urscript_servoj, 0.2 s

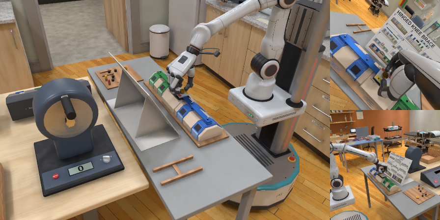R joints 10 -8 125 21 38 -58, 551 -3 92, 0 0 -100, 96 29 0, 17, tips 24 40 155, 24 94 156, 9 62 105, -14 58 94, -30 55 85. Torso joints 321. Base. Camera 1107 1013 825, -34 -73 -59, -91 41 2
servoj([0.1687, -0.1311, 2.1785, 0.3610, 0.6570, -1.0109])
rq_move(224)
set_thumb([0.024, 0.040, 0.155])
set_index([0.024, 0.094, 0.156])
set_middle([0.009, 0.062, 0.105])
set_ring([-0.014, 0.058, 0.094])
set_little([-0.030, 0.055, 0.085])
set_torso([0.321])
set_base([0.000, 0.000, 0.0000])

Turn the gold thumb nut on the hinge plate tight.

servoj([0.2121, -0.0841, 2.1339, 0.4541, 0.7784, -1.3032])
set_thumb([0.024, 0.039, 0.155])
set_little([-0.030, 0.056, 0.084])
